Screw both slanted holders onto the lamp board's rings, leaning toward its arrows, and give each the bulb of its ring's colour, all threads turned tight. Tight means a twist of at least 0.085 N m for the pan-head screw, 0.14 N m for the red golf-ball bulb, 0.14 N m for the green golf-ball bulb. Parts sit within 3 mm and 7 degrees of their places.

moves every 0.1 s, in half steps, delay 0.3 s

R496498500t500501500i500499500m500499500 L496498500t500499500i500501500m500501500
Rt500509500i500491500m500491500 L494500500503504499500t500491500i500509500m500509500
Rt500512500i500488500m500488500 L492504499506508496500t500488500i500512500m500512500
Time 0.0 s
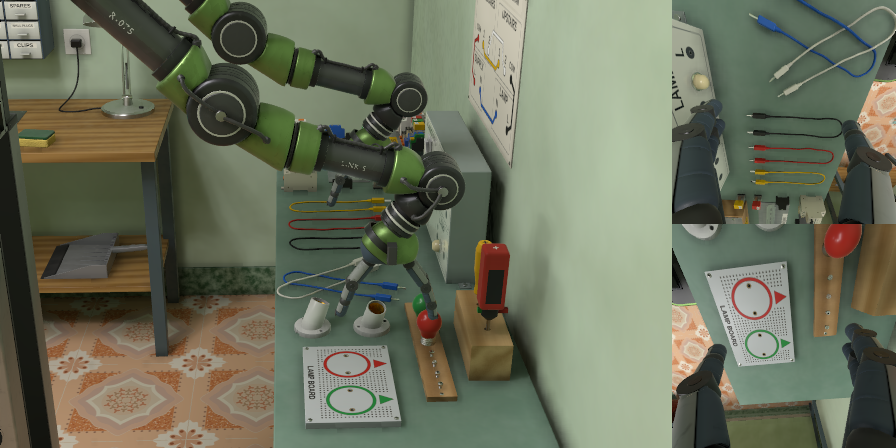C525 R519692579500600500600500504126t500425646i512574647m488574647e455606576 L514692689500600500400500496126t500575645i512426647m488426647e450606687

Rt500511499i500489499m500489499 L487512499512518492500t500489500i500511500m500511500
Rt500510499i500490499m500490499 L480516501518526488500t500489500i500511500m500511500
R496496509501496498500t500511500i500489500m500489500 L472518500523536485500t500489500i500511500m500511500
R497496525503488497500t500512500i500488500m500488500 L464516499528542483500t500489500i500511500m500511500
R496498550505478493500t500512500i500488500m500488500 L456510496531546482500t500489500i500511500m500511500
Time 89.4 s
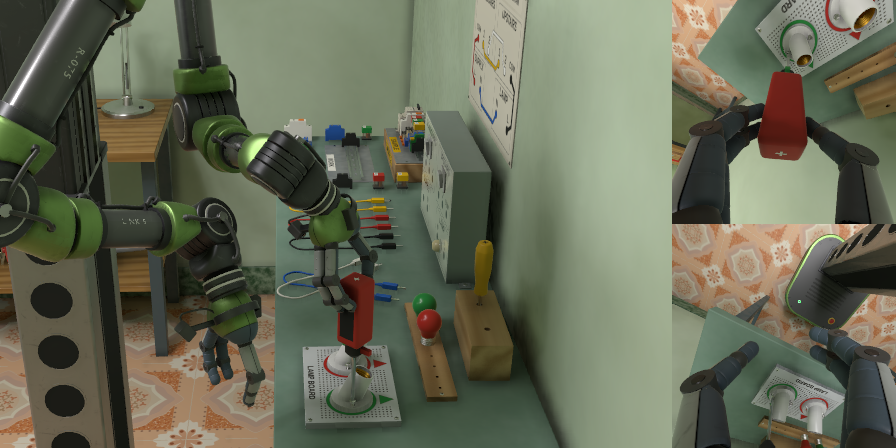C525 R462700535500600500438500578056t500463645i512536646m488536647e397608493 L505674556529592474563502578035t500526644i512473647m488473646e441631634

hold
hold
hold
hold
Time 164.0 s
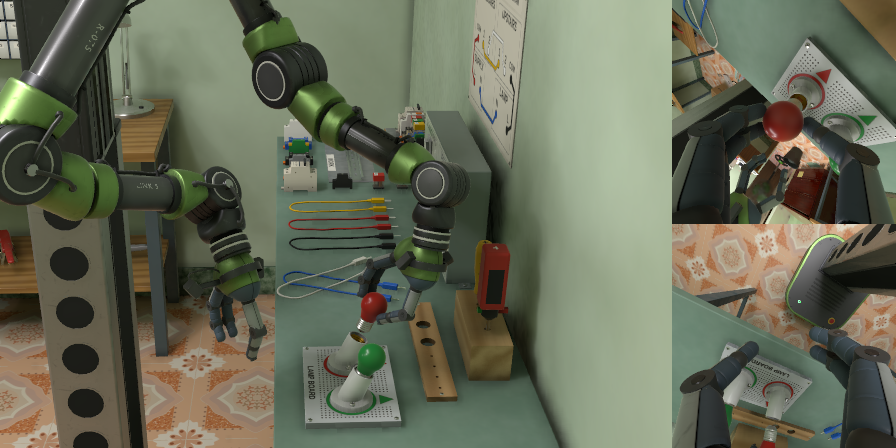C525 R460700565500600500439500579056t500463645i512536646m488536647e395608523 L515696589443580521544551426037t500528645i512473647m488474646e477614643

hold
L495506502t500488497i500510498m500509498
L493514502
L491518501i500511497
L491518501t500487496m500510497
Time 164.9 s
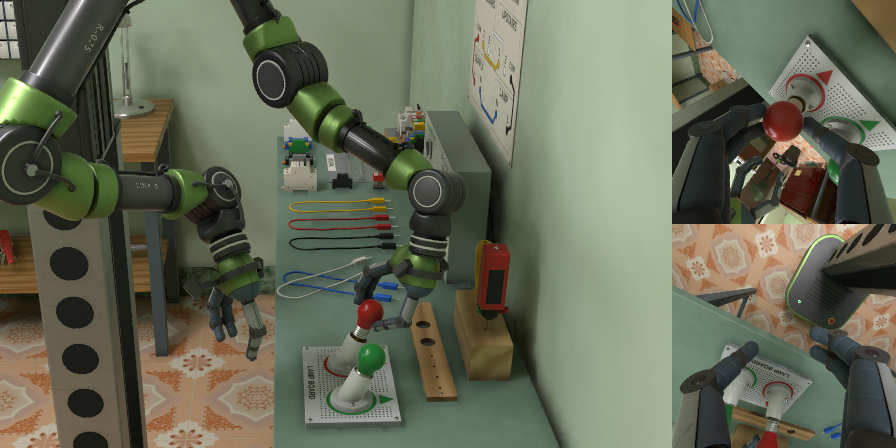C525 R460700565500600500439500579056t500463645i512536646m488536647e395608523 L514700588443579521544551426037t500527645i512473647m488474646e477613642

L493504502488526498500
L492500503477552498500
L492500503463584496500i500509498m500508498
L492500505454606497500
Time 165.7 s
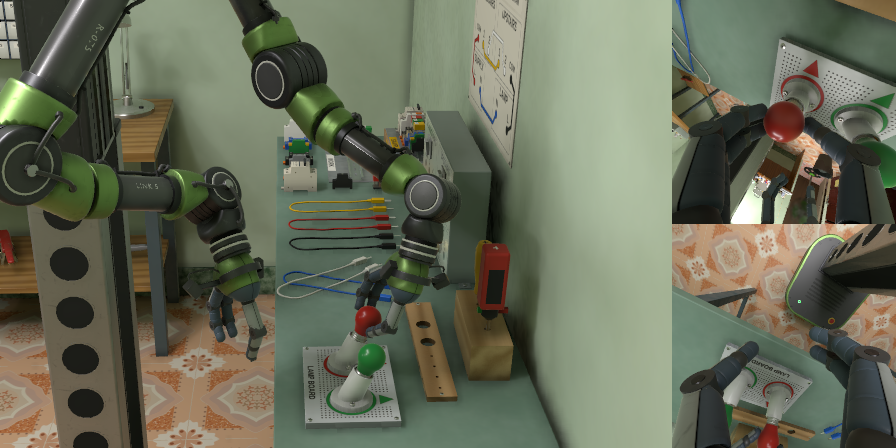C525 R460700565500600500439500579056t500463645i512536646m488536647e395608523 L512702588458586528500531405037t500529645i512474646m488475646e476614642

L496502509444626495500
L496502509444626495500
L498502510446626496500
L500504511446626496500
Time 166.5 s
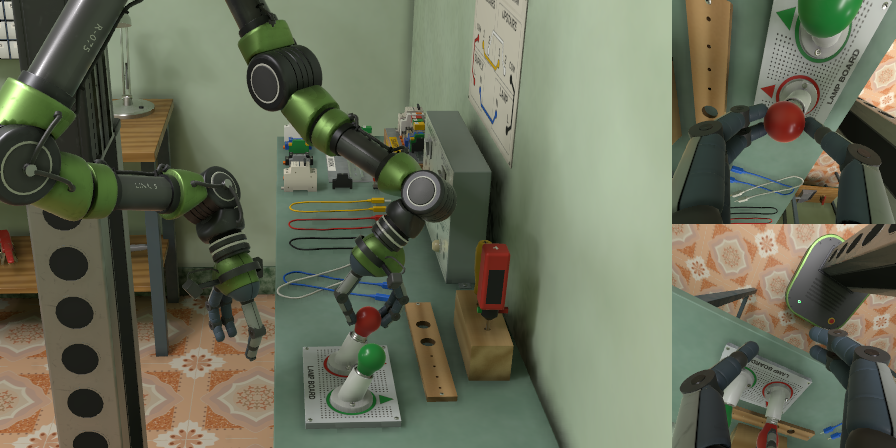C525 R460700565500600500439500579056t500463645i512536646m488536647e395608523 L512702589491600498401491494037t500529645i512474646m488475646e475615644

L505504504446626494500
L506504502446626494500
L504504501446626494500
L504504500446626494500
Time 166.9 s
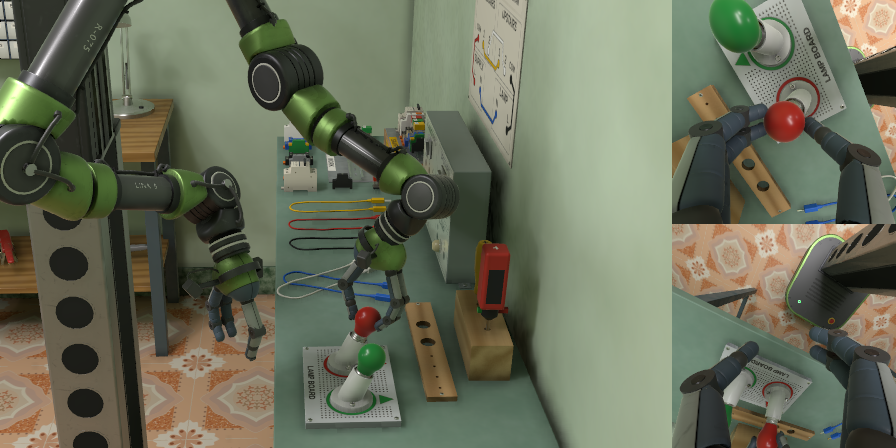C525 R460700565500600500439500579056t500463645i512536646m488536647e394608523 L512702589482595474424503565037t500528645i512474646m488475646e476615643

L503504499445626494500
L503504497445626494500
L501502496445626494500
L500502496445626494500
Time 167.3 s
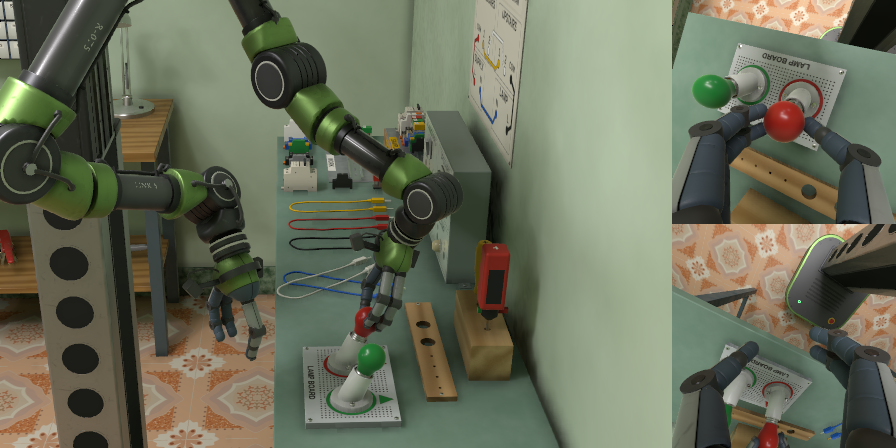C525 R460700565500600500439500579056t500463645i512536646m488536647e394608523 L513703589461585466488532594037t500528645i512474646m488475646e477614642

L498502495445626494500
L498502495443626493500
L495500496443626493500
L495500496445622494500
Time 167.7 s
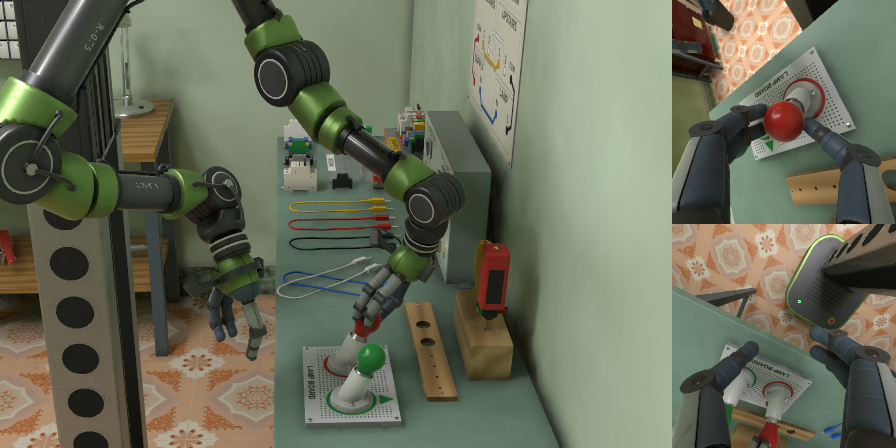C525 R460700565500600500439500579056t500463645i512536646m488536647e394608523 L513703589440576477551560562037t500528645i512474646m488475646e478612641

L494500498451608494500
L494500498459588495500
L494500500474556496500
hold
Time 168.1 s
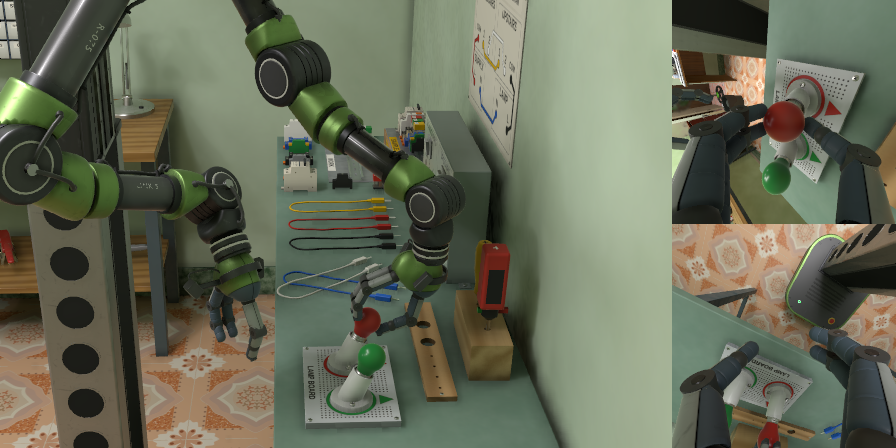C525 R460700565500600500439500579056t500463645i512536646m488536647e395607523 L513703588433574500574567490037t500528645i512474646m488475646e478612641

hold
hold
hold
L497500503t500493498i500505499m500504499
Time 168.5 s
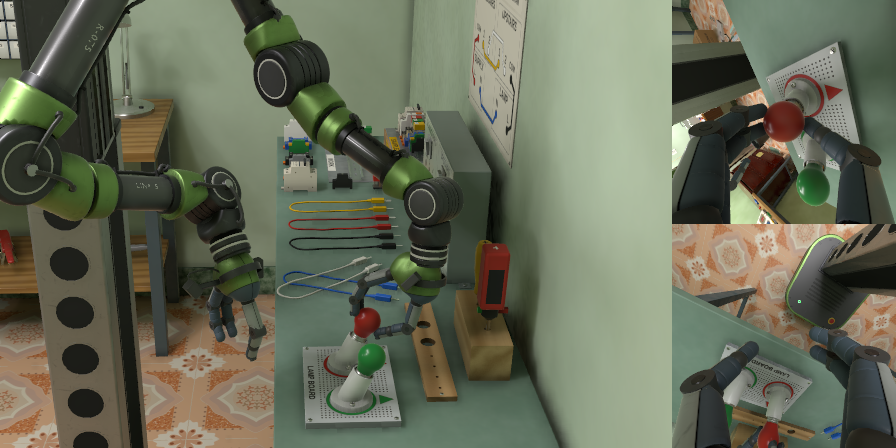C525 R460700565500600500439500579056t500463645i512536646m488536647e395608523 L513703588436576511566562458037t500528645i512474646m488475646e478613641

L497498503502494501500t500501500i500501500m500501500
L497500503511474500500t500502500i500499500m500499500
L499500504523448502500t500502500i500497500m500497500
L498500506537418504500t500502500i500496500m500497500
L500498506548394504500
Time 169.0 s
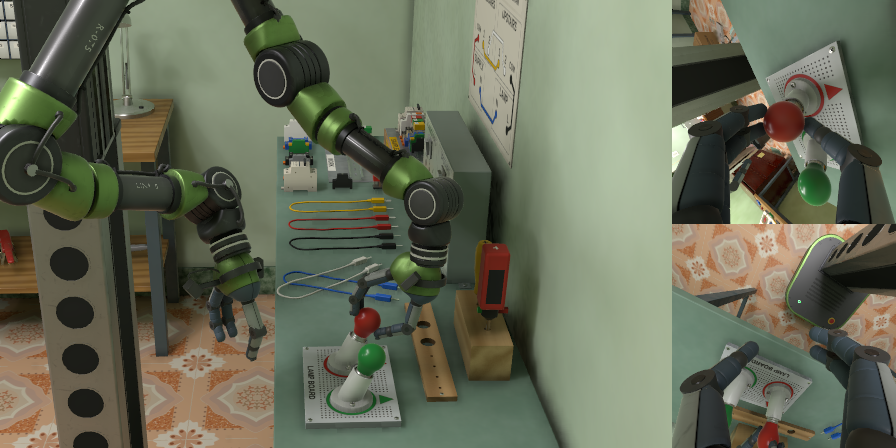C525 R460700565500600500439500579056t500463645i512536646m488536647e395608523 L513703588436576510567562459039t500530645i512474646m488475646e478613641

L500500506552380503500
L500500506555376502500m500499500
L500500506557376503500
L498498506556376505500i500499500m500498500
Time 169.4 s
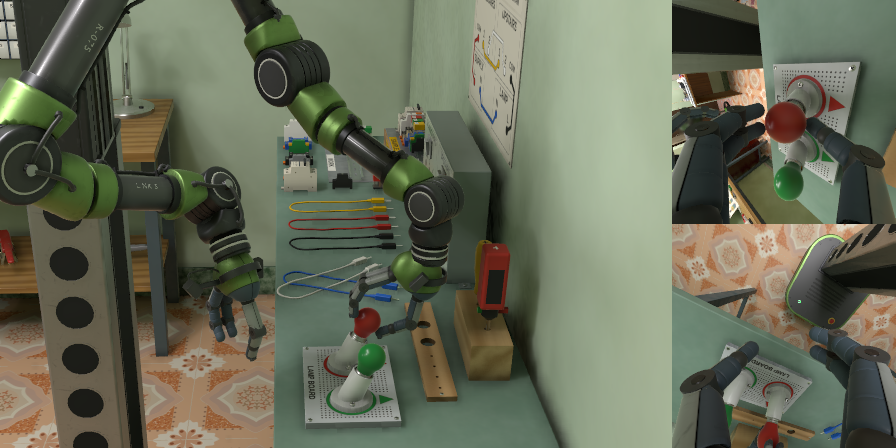C525 R460700565500600500439500579056t500463645i512536646m488536647e395608523 L512703588433574493573567511045t500532645i512470646m488472646e477613642

L499498504556374505500m500498500
L496498505556374505500i500499500m500498500
L496498505556374505500t500500501m500498501
L496496505556376505500
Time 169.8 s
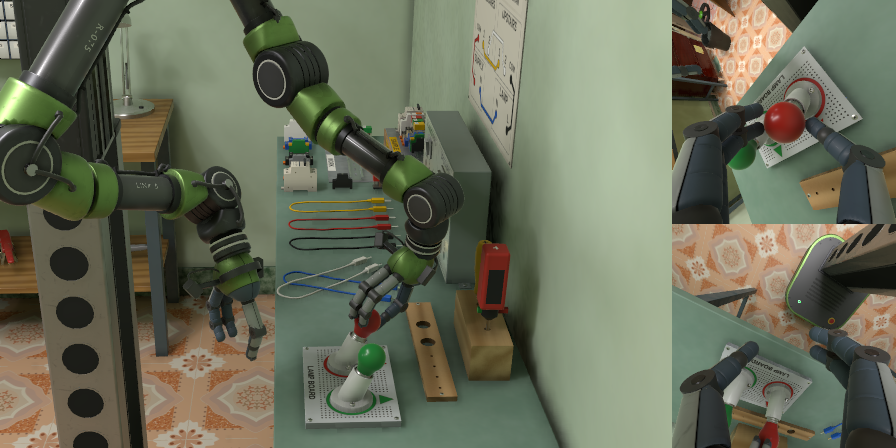C525 R460700565500600500439500579056t500463645i512536646m488536647e395608523 L513703589445579472537553576045t500532645i512469646m488471646e477613642

L494496504556376505500
L495496502556376505500
L495498502556374505500
L495498502556374505500
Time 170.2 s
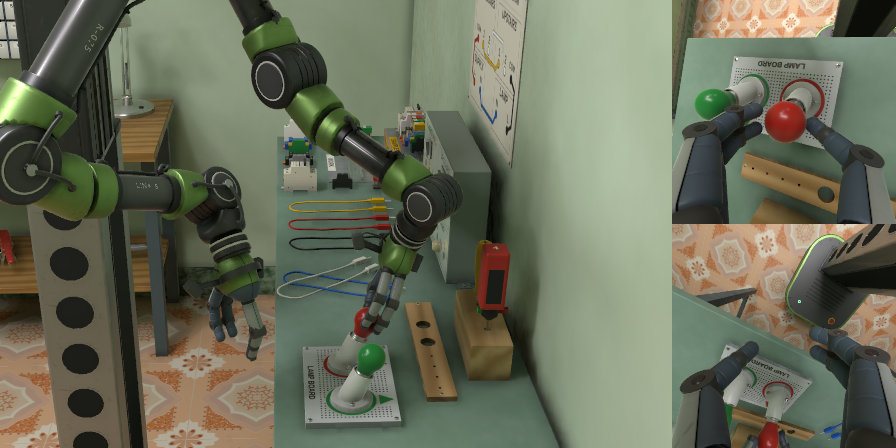C525 R460700565500600500439500579056t500463645i512536646m488536647e395608523 L513703589468589467468523592047t500533646i512469646m488468647e476614643

L495498502556374505500
L496498500554374504500
L496498499554374504500
L496498499554374506500
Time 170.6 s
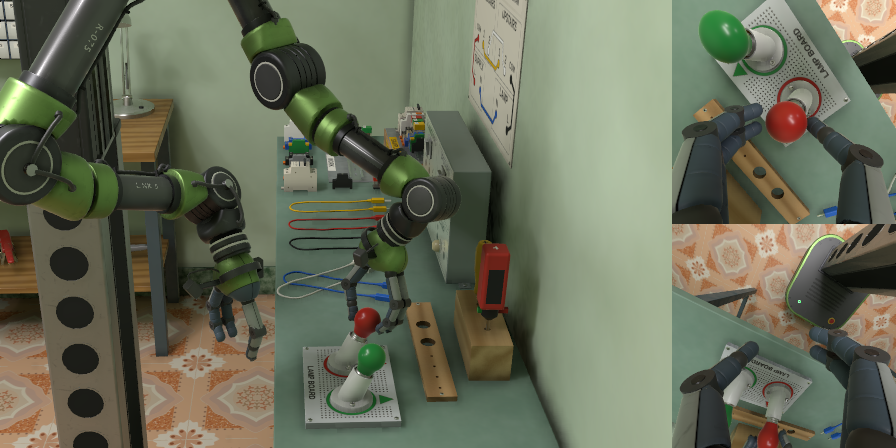C525 R460700565500600500439500579056t500463645i512536646m488536647e395608523 L513703589487597482412497547047t500533646i512469646m488468647e476614643

L496498499554374506500
L496498499554374506500t500500499
L498498499554374504500
L499498497556374505500
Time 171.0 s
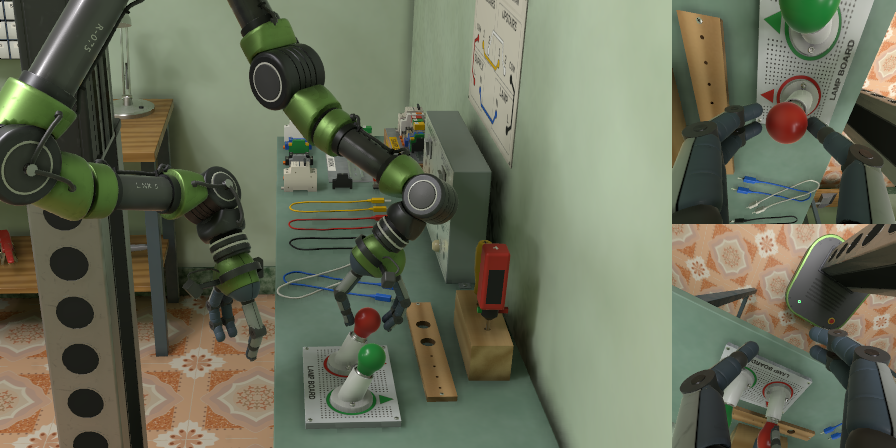C525 R460700565500600500439500579056t500463645i512536646m488536647e395608523 L512703589489599506405491471047t500533646i512469646m488468647e476614642

L501498498554374504500
L501500498554378504500
L501500498546392503500t500500501
L501500498538412502500
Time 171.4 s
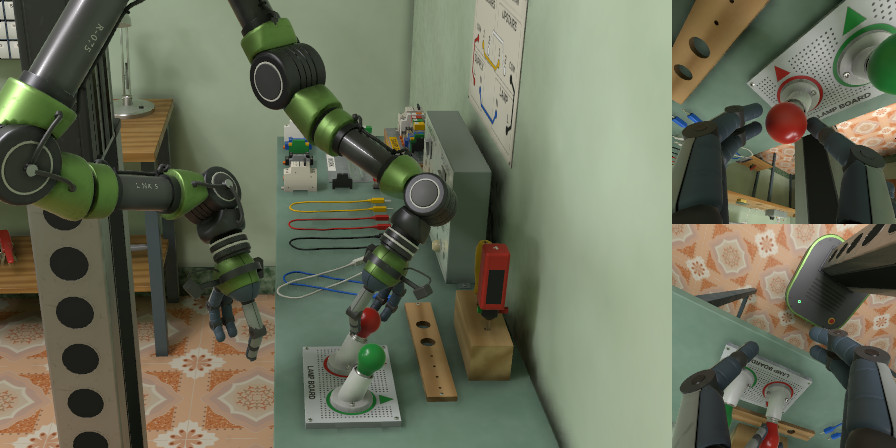C525 R460700565500600500439500579056t500463645i512536646m488536647e395608523 L512703589473593526452510413048t500533645i512469646m488468647e477613642

L497500501523444500500
hold
hold
L497498501
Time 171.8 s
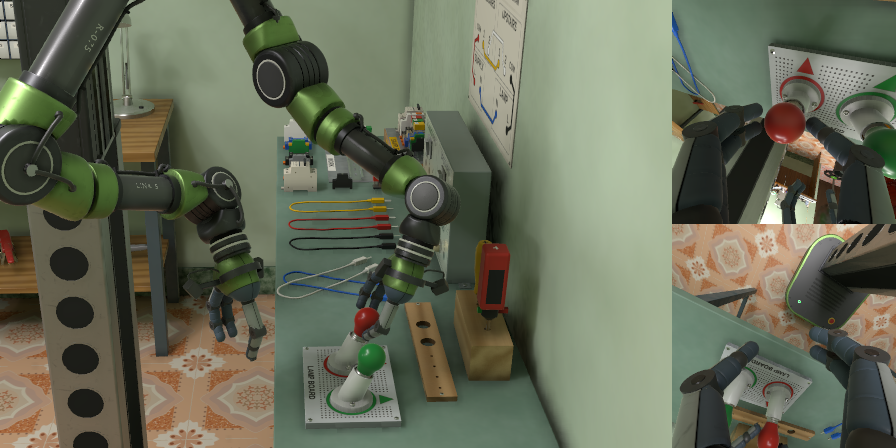C525 R460700565500600500439500579056t500463645i512536646m488536647e395608523 L512703588454585527510535407048t500533646i512469646m488468647e477613641

hold
Lt500495500i500504501m500505500
Lt500494500
Lt500494500i500505500m500505500
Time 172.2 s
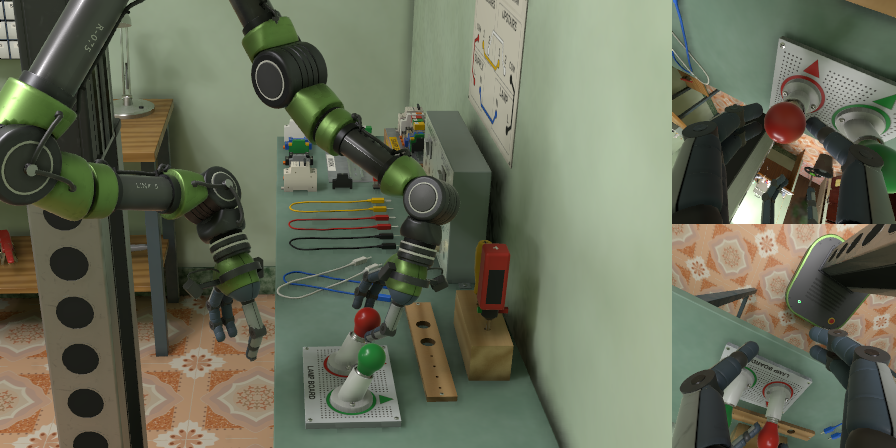C525 R460700565500600500439500579056t500463645i512536646m488536647e395608523 L512703588452584527516538409048t500533646i512469646m488468647e477613641

L497498501497502501500t500500499i500506500m500505500
L497498503496506500500i500506500m500505500
L497498503487526499500t500498500i500501500m500501500
L495498502477550498500t500492499i500504499m500503499
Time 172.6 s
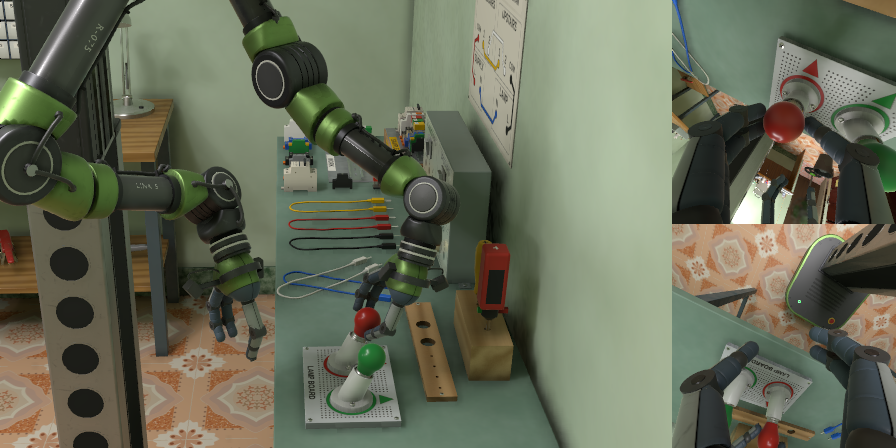C525 R460700565500600500439500579056t500463645i512536646m488536647e395608523 L512703588452584526516538409040t500530646i512473647m488473647e477613641

L495498502465582497500t500486497i500507497m500506498
L494498504455606495500t500484495i500510496m500509497
L495498507448620497500i500510497
L495498507444624495500t500486496
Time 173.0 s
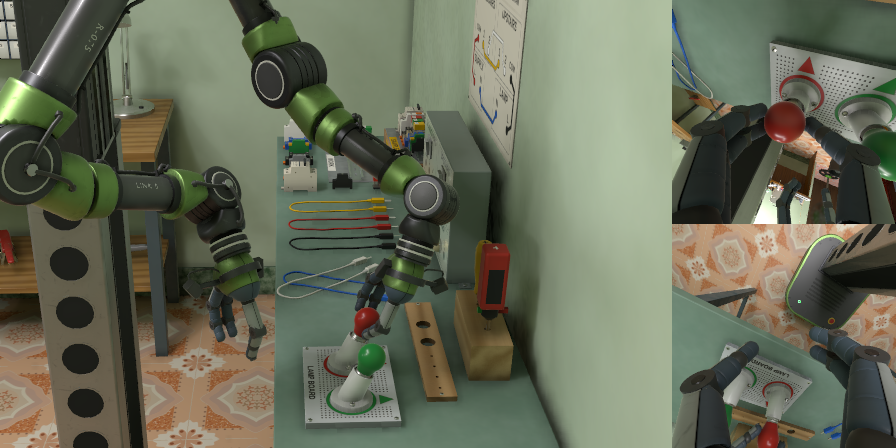C525 R460700565500600500439500579056t500463645i512536646m488536647e395608523 L512703588460587528491527404038t500529646i512474647m488475647e476614642

L497498507443626497500
L499498508444626495500
L499498508446626496500
L501500509446626496500
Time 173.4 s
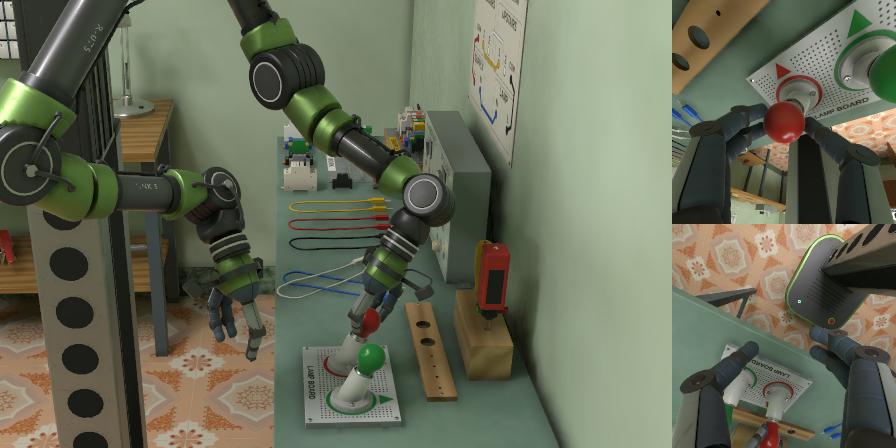C525 R460700565500600500439500579056t500463645i512536646m488536647e395608523 L512703589482596519428500431037t500528645i512474647m488475646e475615643

L502500507446626496500
L503500508446626496500
L504500506446626496500
L505500504446626496500
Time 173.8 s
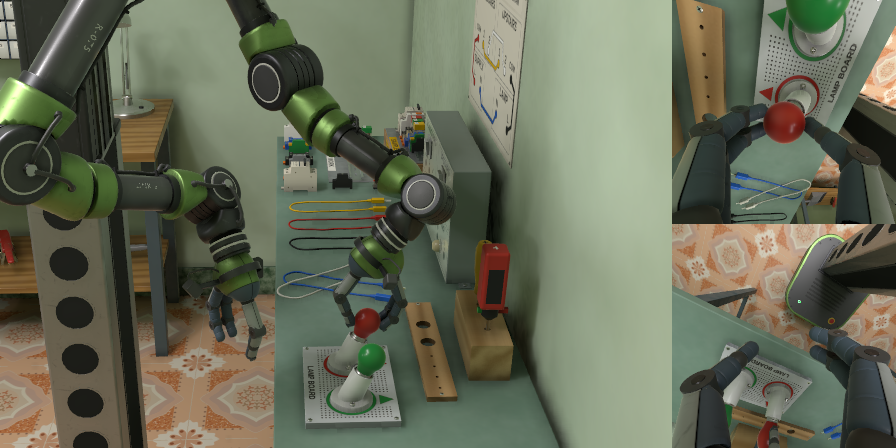C525 R460700565500600500439500579056t500463645i512536646m488536647e395608523 L512703589490599496400490502036t500528645i512474647m488475646e475615643

L505500504446626496500
L506502502445626494500
L506502500445626494500
L504500500445626494500
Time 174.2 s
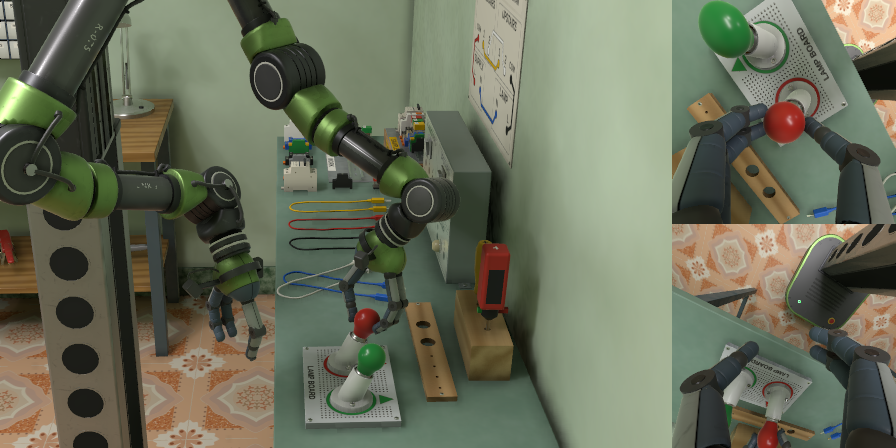C525 R460700565500600500439500579056t500463645i512536646m488536647e394608523 L512704589480594473430505571036t500528645i512474647m488475646e476614643

L504500500445626494500
L503500497445626494500
L503500497443626493500
L501500496443626493500
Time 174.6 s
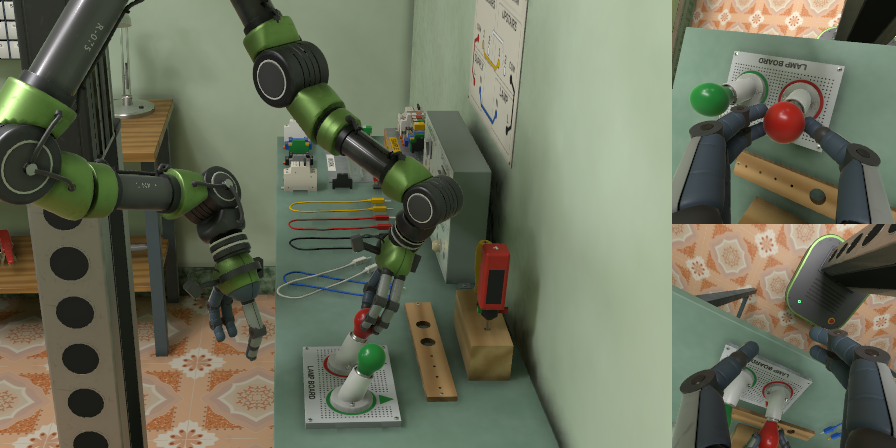C525 R460700565500600500439500579056t500463645i512536646m488536647e394608523 L512704589457584466496536593036t500528645i512474647m488475646e478613642

L500498496443626493500
L500498496443626493500
L498498495443624493500
L497498497445622494500
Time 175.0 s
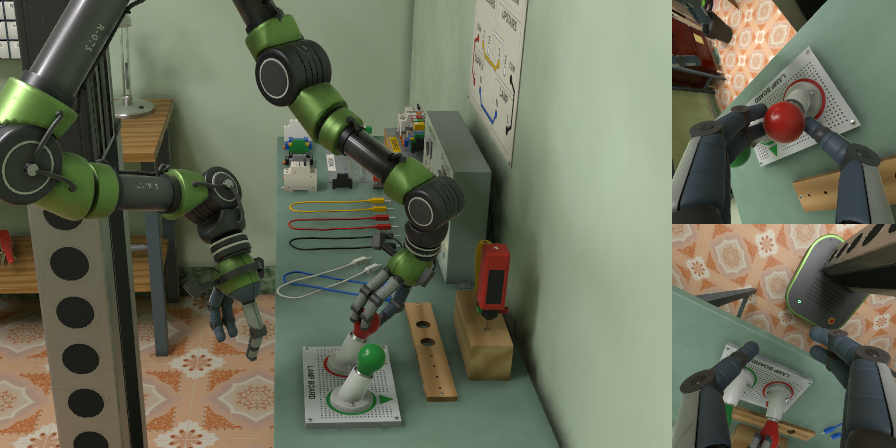C525 R460700565500600500439500579056t500463645i512536646m488536647e395607523 L512704588438575480557562554037t500529645i512474647m488475646e478612641

L497498497450608496500
L496498499458588497500
L498498499473554498500
L498498499486526497500
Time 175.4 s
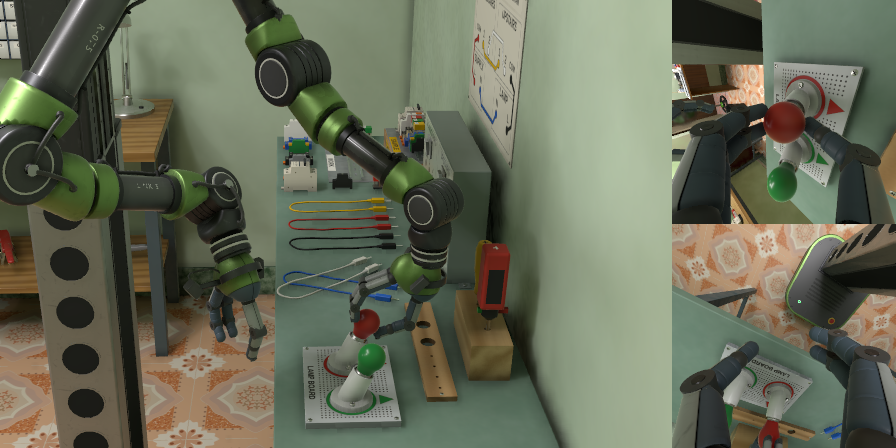C525 R460700565500600500439500579056t500463645i512536646m488536647e395607523 L512704588433574504573566482037t500529645i512474647m488476646e478612640

hold
hold
hold
L499496502t500490498i500508498m500506499
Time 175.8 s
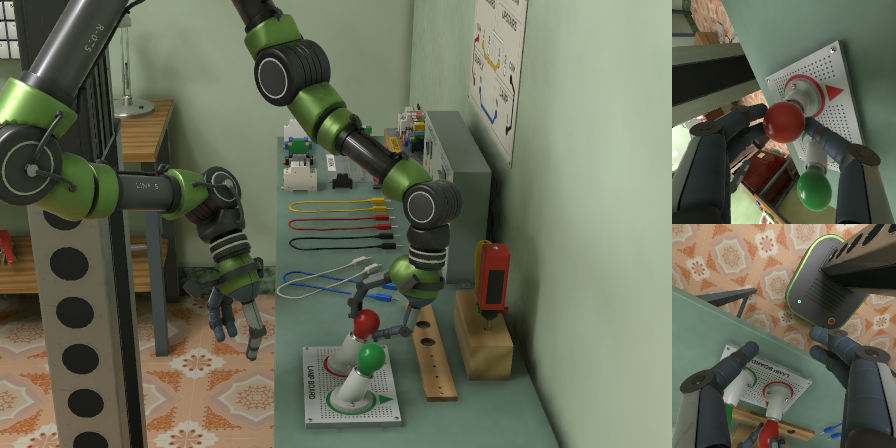C525 R460700565500600500439500579056t500463645i512536646m488536647e395608523 L512704588436576511566562457036t500528645i512474647m488475646e478612641

L499496502502494501500t500496499i500503499m500502499
L499496502510474502500t500501500i500499500m500499500
L500498504523448502500t500502500i500498500m500498500
L500498504535418503500t500503500i500497500m500497500
L500498506548394504500t500503500i500497500m500496500
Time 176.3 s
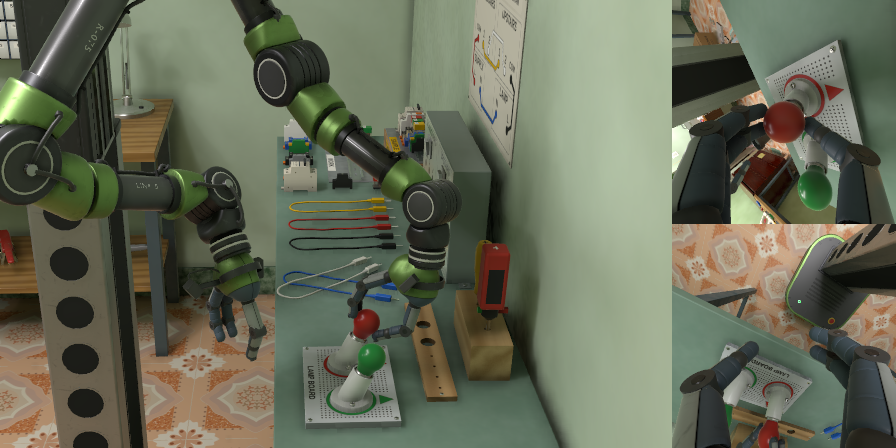C525 R460700565500600500439500579056t500463645i512536646m488536647e395608523 L512704588436576510567562459038t500529645i512474647m488475646e478612641

L500500506554380504500i500497500m500497500
L500500506557376503500
L498500506557374503500i500498500m500498500
L498498506557374503500t500499500m500498500
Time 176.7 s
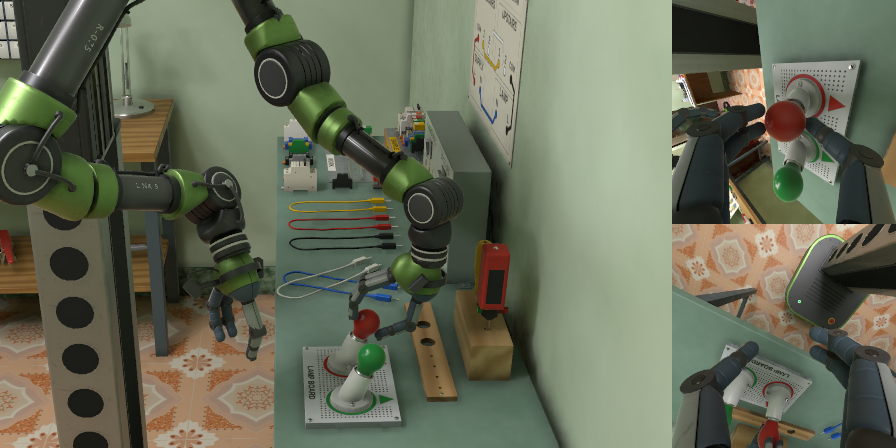C525 R460700565500600500439500579056t500463645i512536646m488536647e395608523 L512703588433574493573567510045t500533645i512471647m488471646e478612641

L498498506556374505500m500498500
L496498505554376504500
L496498505556376505500
L494498504556376505500
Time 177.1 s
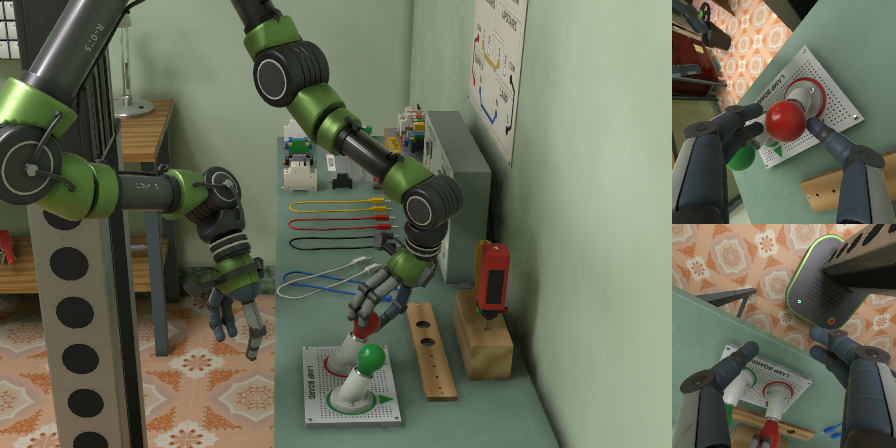C525 R460700565500600500439500579056t500463645i512536646m488536647e395608523 L512704588445579472537553577047t500533645i512469647m488469646e477613642

L496496505556374505500
L494496504556374505500t500501500
L495496502556376505500
L493498502555376506500
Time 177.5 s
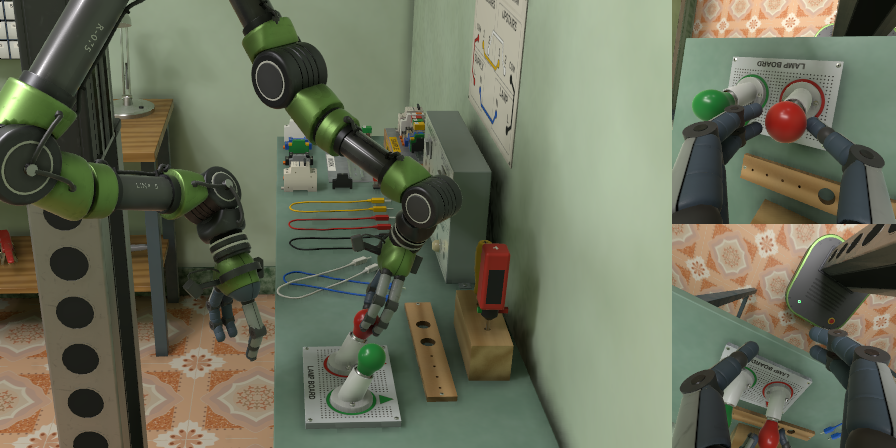C525 R460700565500600500439500579056t500463645i512536646m488536647e395608523 L512704588468589467468523592047t500533645i512468647m488469646e476614642

L496498500554374506500
L496498500554374504500
L496498500556374505500
L496498500555374506500t500499500
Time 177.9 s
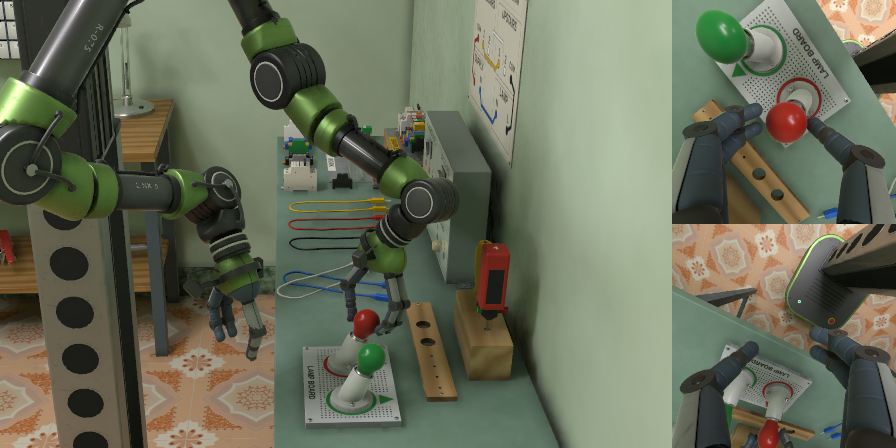C525 R460700565500600500439500579056t500463645i512536646m488536647e395608523 L512704589486597482412497547048t500534645i512468647m488469646e476614642

L496498499555374506500
L496498499554374504500
L499498497554374504500
L499498497554374504500
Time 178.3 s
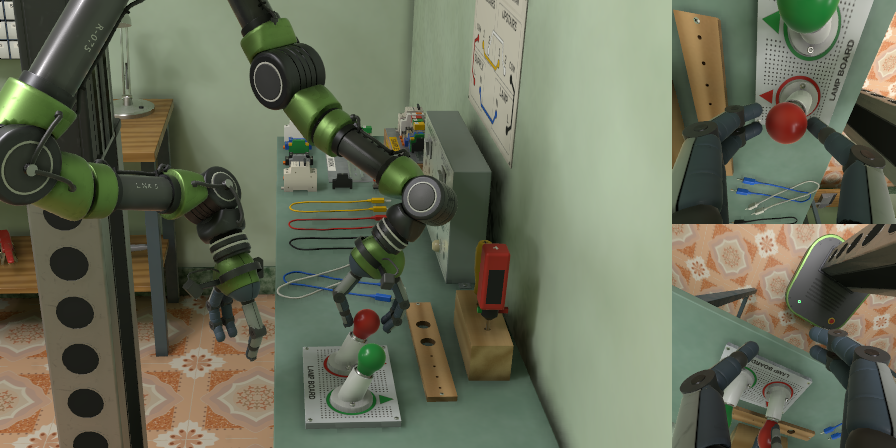C525 R460700565500600500439500579056t500463645i512536646m488536647e395608523 L512704589489599507405491471048t500533645i512468647m488469646e476614642

L501498498554374504500
L501498498554378504500
L501500498546392503500
L500500500538412502500
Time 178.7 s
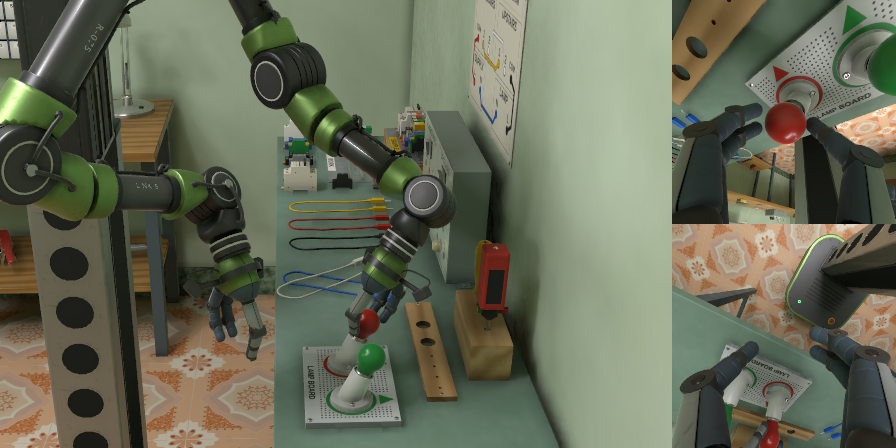C525 R460700565500600500439500579056t500463645i512536646m488536647e395608523 L512704589473593526452510413047t500533645i512468647m488469646e477613642

L497500501523444500500
hold
hold
hold
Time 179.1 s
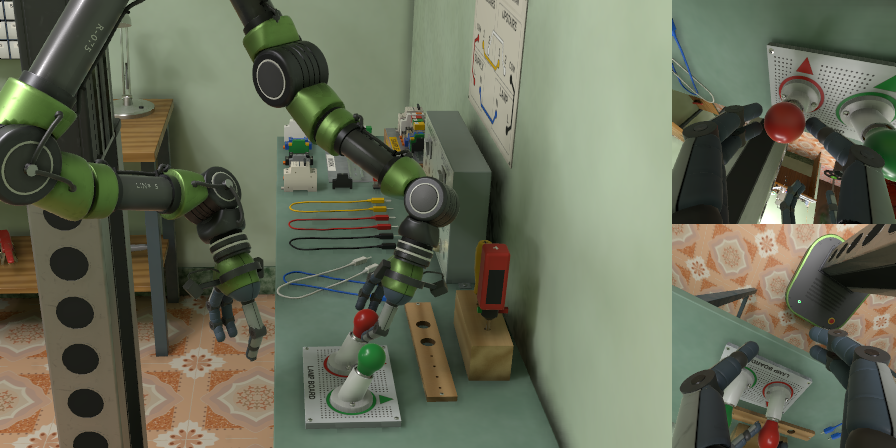C525 R460700565500600500439500579056t500463645i512536646m488536647e395608523 L512703588454585527510535407047t500533645i512468647m488469646e477613641

L497498501500500500500
hold
Lt500496500i500504500m500504500
L499500502t500495500i500505500
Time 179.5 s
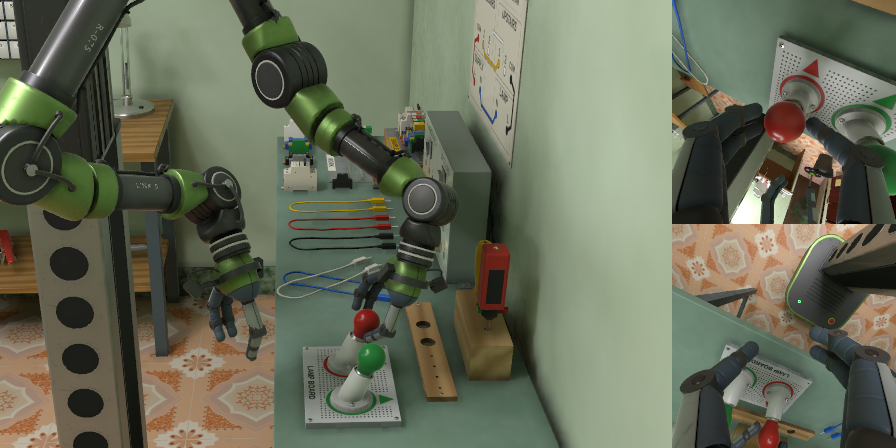C525 R460700565500600500439500579056t500463645i512536646m488536647e395608523 L512703588452584526516538409047t500533645i512468647m488469646e477613641

L499500504500502500500t500495500i500505500m500505500
Lt500501500i500505500m500504500
L497498503497506501500t500501500i500505500m500504500
L497498503487524499500i500500499m500504500
L495498502477548498500i500499500m500505500
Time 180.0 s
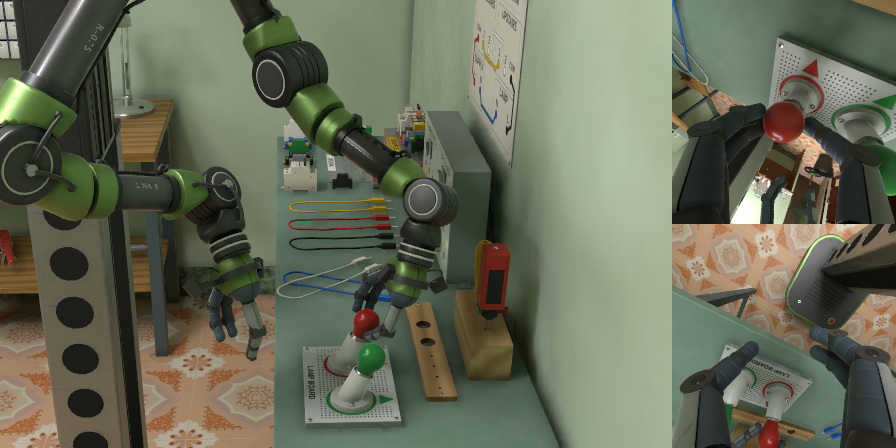C525 R460700565500600500439500579056t500463645i512536646m488536647e395608523 L512704588452584527516538409040t500530646i512473647m488473646e477613641

L495498502465578497500t500496499i500504499m500502500
L495498502456600496500t500488497i500510498m500506498
L497498503450614496500t500485496i500512497m500508497
L496498505446620496500m500509497
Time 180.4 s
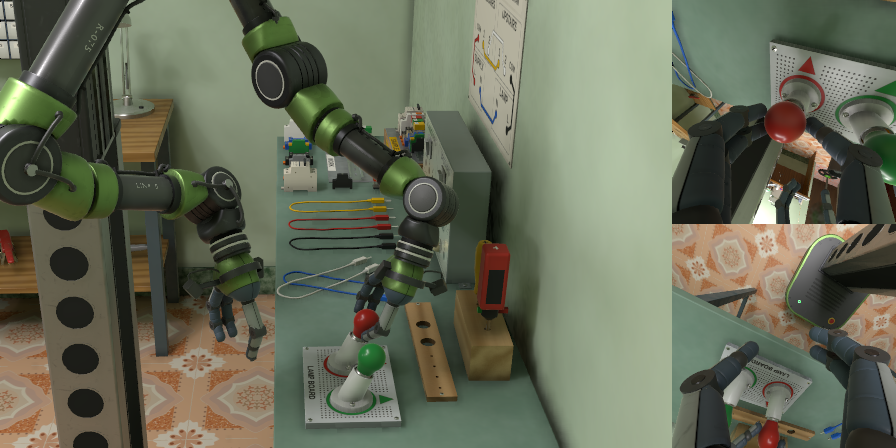C525 R460700565500600500439500579056t500463645i512536646m488536647e395608523 L511703588460587528493527404039t500531645i512473647m488476647e476613642

L496498505446620496500t500485496i500512497m500510497
L498498506445620498500t500483495i500514496m500511497
L498498506448620497500t500482495m500512497
L500498506448620497500
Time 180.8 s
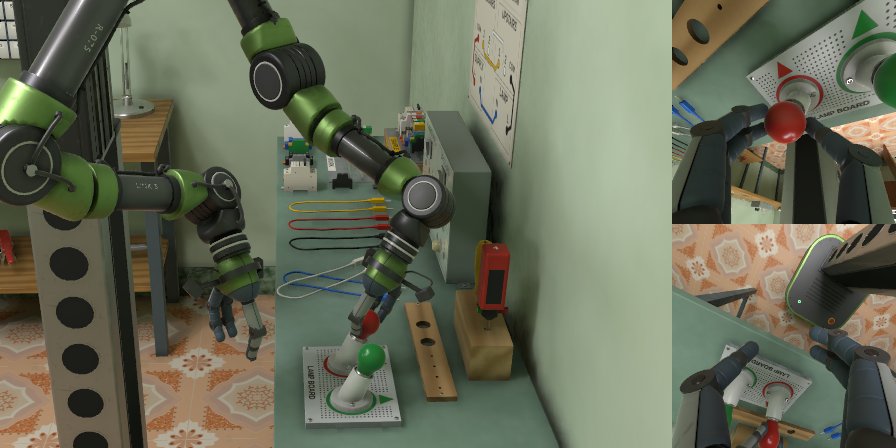C525 R460700565500600500439500579056t500463645i512536646m488536647e395608523 L511704589480596521431501428036t500529645i512475646m488477646e476614642

L500500506448620497500
L500500504448620497500
L502500505448620497500
L503500503448620497500
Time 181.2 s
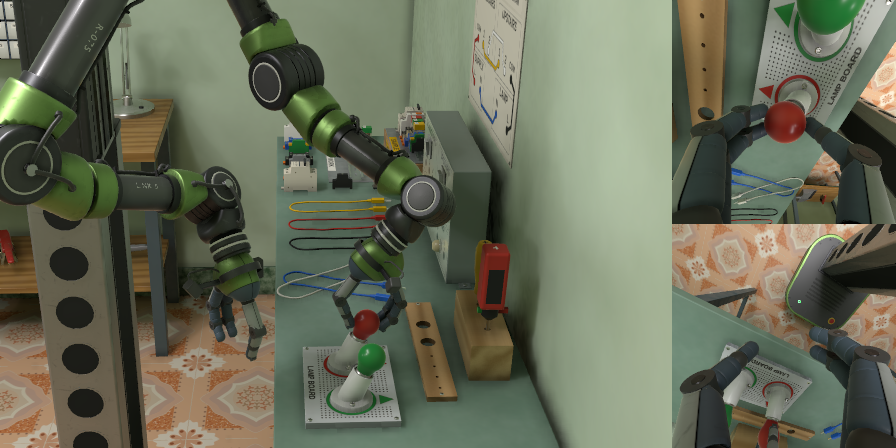C525 R460700565500600500439500579056t500463645i512536646m488536647e395608523 L512704589490600499401490494036t500529645i512475646m488477646e475615643

L503500503448620497500
L503500503446620496500
L504500501446620496500
L502500501446620494500
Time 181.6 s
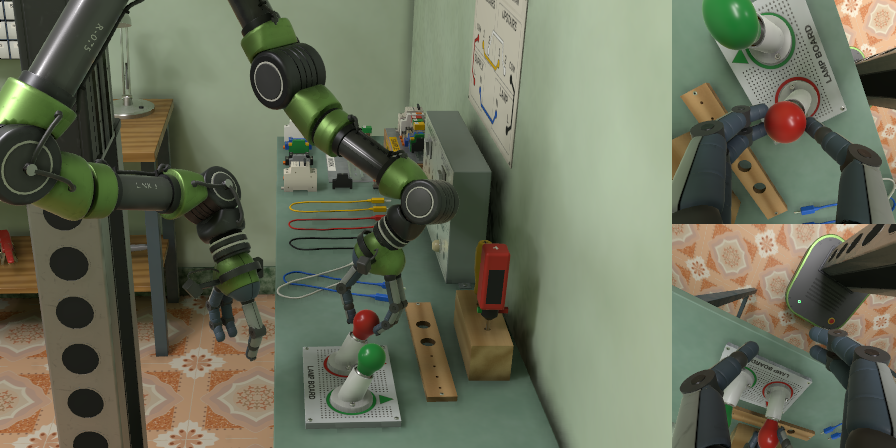C525 R460700565500600500439500579056t500463645i512536646m488536647e395608523 L512704589482595476422501563036t500529645i512475646m488477646e476614642

L503500499446620494500
L503500499446620494500
L501500498446620494500
L501498498446620494500
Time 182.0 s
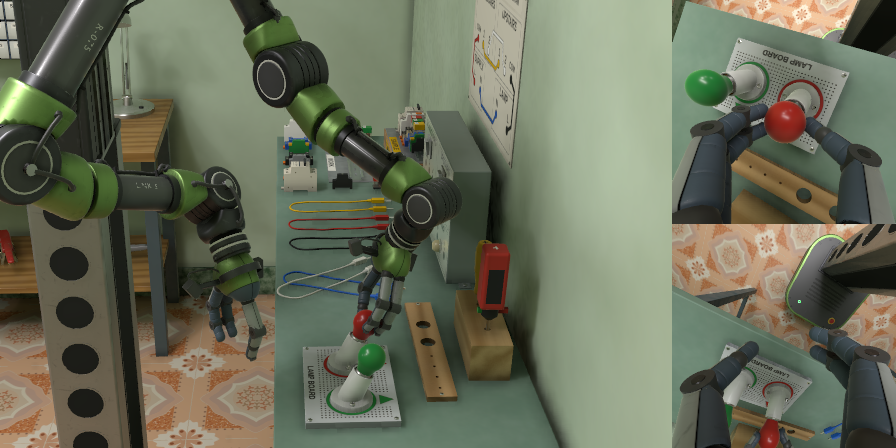C525 R460700565500600500439500579056t500463645i512536646m488536647e394608523 L512704589462586466482530594036t500529645i512475646m488477646e477613642

L501498498446620494500
L499498497446620494500
L499498497446620494500
L499496497446618494500
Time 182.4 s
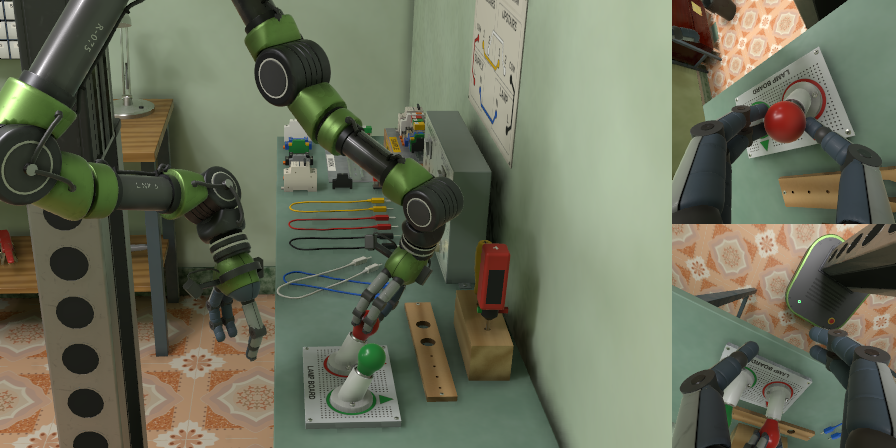C525 R460700565500600500439500579056t500463645i512536646m488536647e394608523 L512705588442577474546557568036t500529645i512475646m488477646e478612641

L499496497453604495500
L497498503461588496500
L495498507469570497500i500517495m500508497
L496500511473558498500
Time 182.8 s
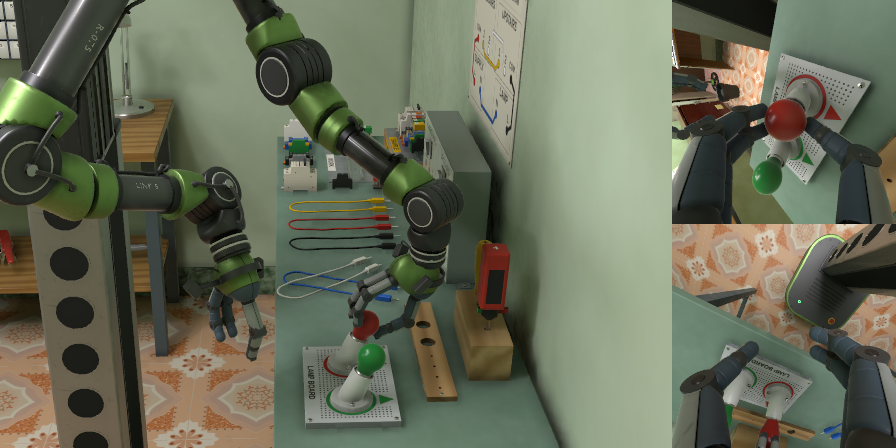C525 R460700565500600500439500579056t500463645i512536646m488536647e395608523 L512704587433574496574567504035t500529645i512474647m488480646e479611640

L497500514479546498500t500485496i500520494m500504499
L499500515485536501500
L500502517491522501500t500486495i500517495m500505498
hold
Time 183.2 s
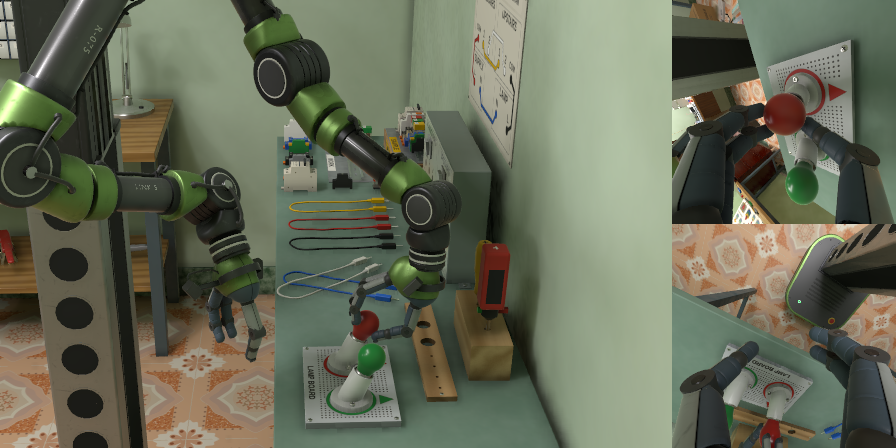C525 R460700564500600500439500579056t500463645i512536646m488536647e395608523 L512704586435576507570563466031t500526644i512472647m488484645e478612640

hold
hold
Lt500490497i500514496m500503499
Lt500497499i500505499m500501500
